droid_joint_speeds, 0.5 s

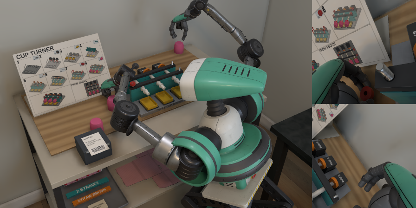R joints 152 72 -90 91 -87 95 -161, 524 -393 272, 0 0 -100, 100 1 0, 35, tips 15 22 125, 24 72 126, 6 72 125, -10 40 66, -21 39 59. L joints 123 4 -103 64 72 -68 70, 700 -58 32, 5 0 -100, -100 -6 -5, 20, tips 15 -27 124, 24 -62 126, 7 -62 125, -9 -41 61, -21 -40 55. Torso joints 110. Base. Camera -291 976 1064, 46 -65 -61, -82 -57 -1

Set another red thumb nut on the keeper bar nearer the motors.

[0.01, 0.00, 0.01, -0.01, 0.00, 0.01, 0.00, 0.64, 0.000, 0.000, 0.000, 0.000, 0.000, 0.000, 0.000, 0.000, 0.000, 0.000, 0.000, 0.000, 0.000, 0.000, 0.000, 0.27, -0.14, 0.20, -0.23, 0.26, -0.18, -0.37, 0.95, 0.000, 0.000, 0.000, 0.000, 0.000, 0.000, 0.000, 0.000, 0.000, -0.001, -0.001, -0.006, -0.001, -0.002, -0.004, -0.003, 0.000, 0.000, 0.000]
